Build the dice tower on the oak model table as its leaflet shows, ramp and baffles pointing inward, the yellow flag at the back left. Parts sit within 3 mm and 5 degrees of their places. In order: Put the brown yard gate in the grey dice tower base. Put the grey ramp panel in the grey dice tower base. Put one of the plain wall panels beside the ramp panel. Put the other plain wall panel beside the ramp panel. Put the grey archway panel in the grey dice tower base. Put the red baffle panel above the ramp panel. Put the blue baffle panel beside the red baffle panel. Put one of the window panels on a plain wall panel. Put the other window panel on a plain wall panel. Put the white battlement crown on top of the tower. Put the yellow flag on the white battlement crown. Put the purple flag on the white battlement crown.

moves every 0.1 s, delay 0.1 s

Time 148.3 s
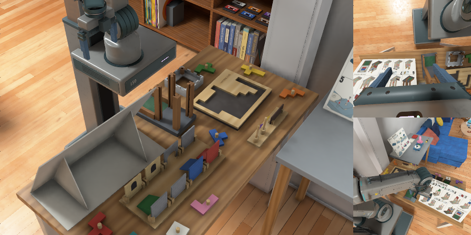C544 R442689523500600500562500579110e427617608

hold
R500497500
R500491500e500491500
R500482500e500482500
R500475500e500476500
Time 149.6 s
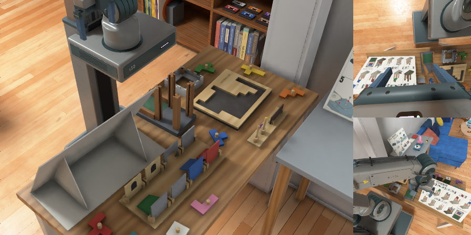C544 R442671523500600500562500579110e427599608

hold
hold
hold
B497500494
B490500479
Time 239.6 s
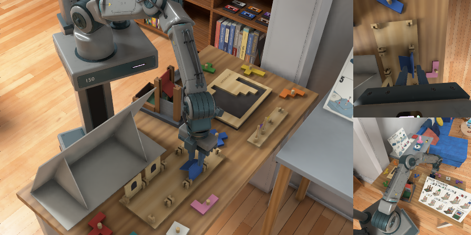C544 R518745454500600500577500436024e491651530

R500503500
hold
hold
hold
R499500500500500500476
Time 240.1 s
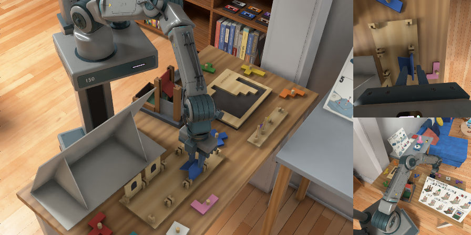C544 R518746454500600500577500436024e491652530

hold
hold
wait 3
R500486500e501496504
R500471501
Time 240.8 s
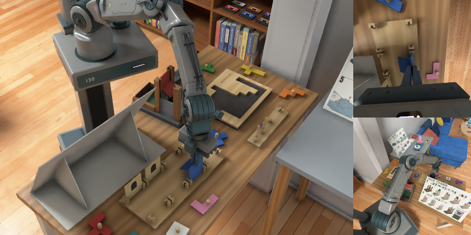C544 R518746454500600500577500436004e491652530

R501455503
R501449506
R503447513500499501500
R506449522500498501500
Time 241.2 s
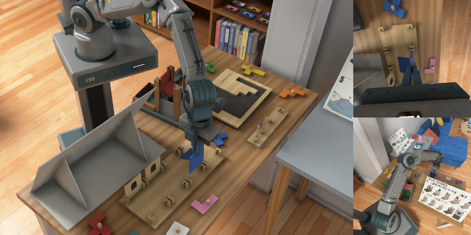C544 R518731455500600500577500436004e489645534

R509456533499497501500
R510464541499497501500
R508472549499497501500e498470544
R504477552499497502500
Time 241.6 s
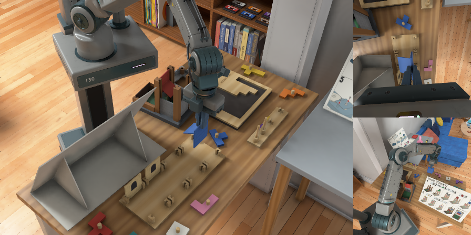C544 R521713467499600498579500439004e487632546

R498479554499497502500
R492481554
R488482554500498501500
R485484554500497501500
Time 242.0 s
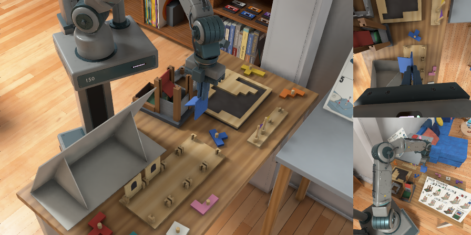C544 R521705488497600496581500441004e483620564

R483485553499497501500
R481486553499498501500
R481488553
R482493550500498501500
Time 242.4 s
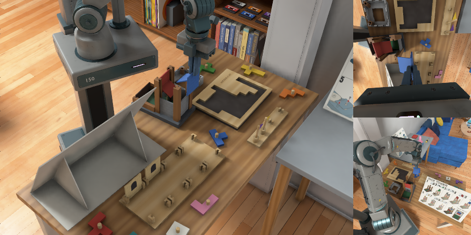C544 R515699509497600495583500444004e468608578

R487506535
R493517519500499501500
R498516506
hold
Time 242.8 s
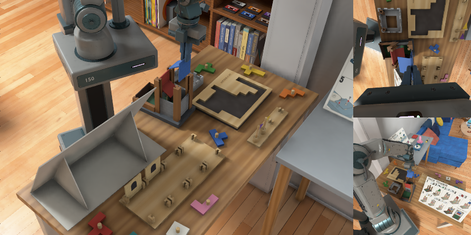C544 R509700524496600494584500446004e456602584

hold
hold
hold
hold
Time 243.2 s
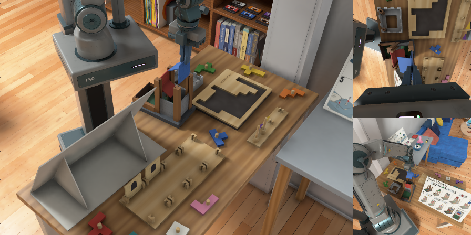C544 R509702524496600494584500446004e457603584

hold
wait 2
R500501501501500501500e506503503
R501503501502500502500
R501504501
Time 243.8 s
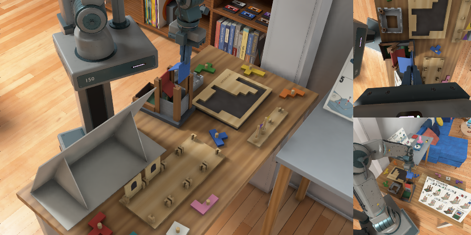C544 R509702525495600495584502446004e457603584

R500503500
R499503499
R500504500
R501505501
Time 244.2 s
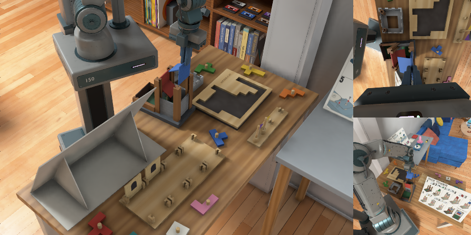C544 R509703525494600496584503446004e460604585

R500505501
R500504501
R500505500
R500507499501501499500
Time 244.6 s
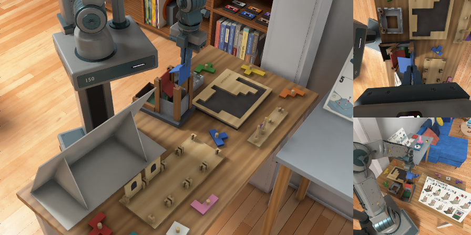C544 R509704525494600496584503446004e461604584

R499508499503501498500
hold
R499501500
hold
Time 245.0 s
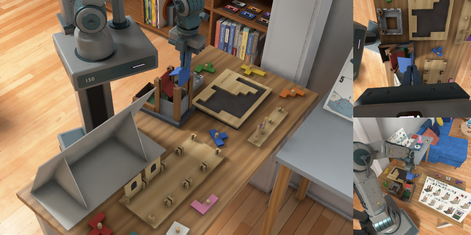C544 R509707524496600498584502446004e461605583

hold
R499503499502500499500
R499507499503500499500
R499513499503500499500
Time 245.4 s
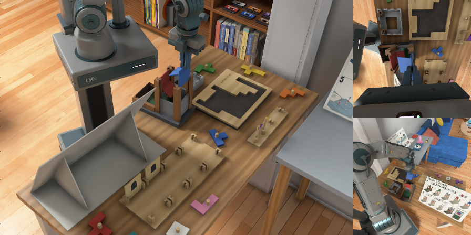C544 R509707524497600500584502446004e461605583

R499518499
R499525500
R499530500500500500500
R499528500
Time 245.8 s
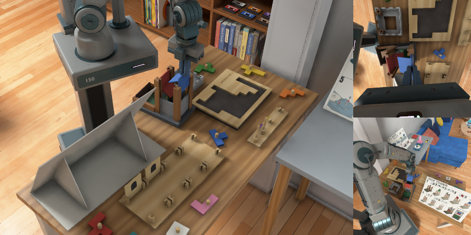C544 R509716524498600501584503446004e466607581

R499521500
R500513500
R500509500
R500505500
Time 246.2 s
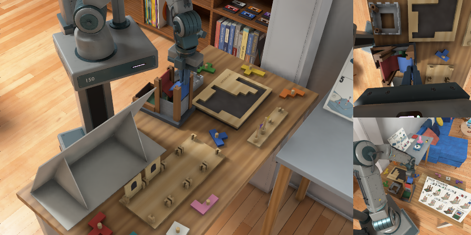C544 R509724524498600501584503446004e471609580

hold
hold
R499501500500500500520
hold
hold
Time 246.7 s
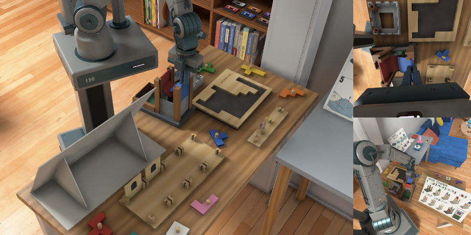C544 R509724524498600501584503446012e472610579

hold
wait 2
R500491500
R500481499
R500468492
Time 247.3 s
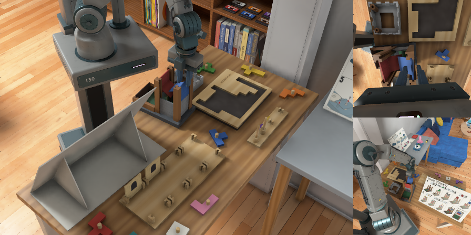C544 R509723524497600501584503446024e471610580

R500462482
R500472466500501500500
R499489452500502500500e518511481
R499505444500503500500e529519473
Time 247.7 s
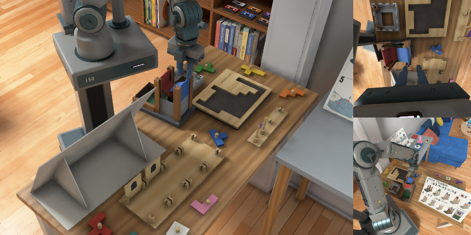C544 R509711515498600501584502445024e466607578

R499510443e528521468
R495512444499502499500e523522464
R491513444499502499500
R487514445499503499500
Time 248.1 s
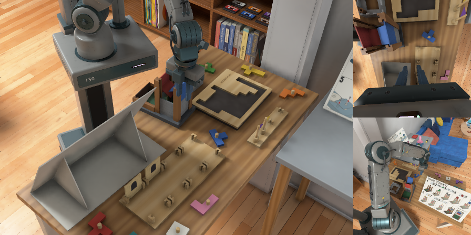C544 R508714492498600501582502442024e477615566

R483514447
R476514450499503499500
R471514453
R466515457499503499500
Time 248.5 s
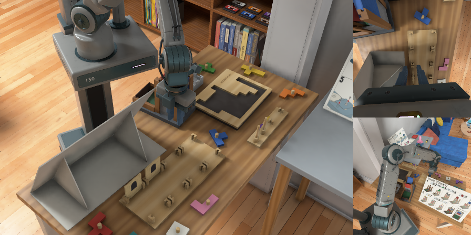C544 R500720471499600501579501439024e481624550

R465519460
R468529466499502500500
R475537473499502500500
R485538485e504522479
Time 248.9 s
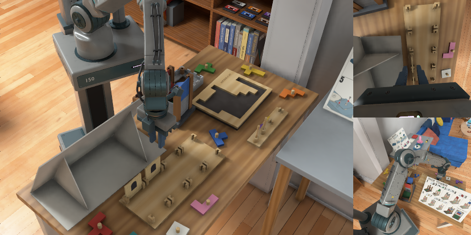C544 R487730456500600500578500437024e478631536

R493531493
R499518499
hold
R500500500
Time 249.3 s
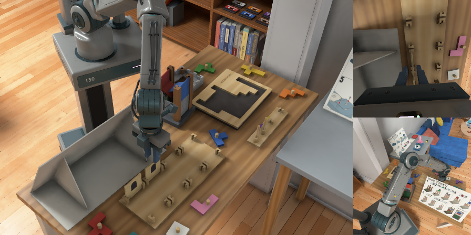C544 R484740453500600500577500436024e480638530

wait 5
R500507500
R500515499
R500518499
R500514499
